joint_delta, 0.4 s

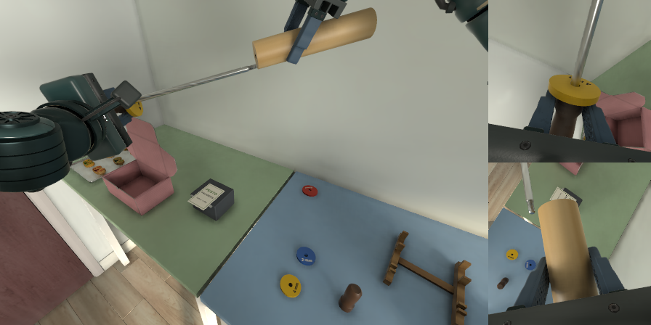R joints 116 27 -69 64 -79 104 -51, 538 -136 548, 28 30 -91, 95 6 31, 47. L joints 133 52 -120 136 -157 72 26, 510 180 463, 99 -3 -10, -10 -24 -97, 31. Torso joints 499. Base. Head -6 34. Camera 118 -9 585, 82 -8 -57, -10 -100 0

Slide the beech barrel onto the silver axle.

R492545510596518505553490 L500501501501499500503469 B500500500
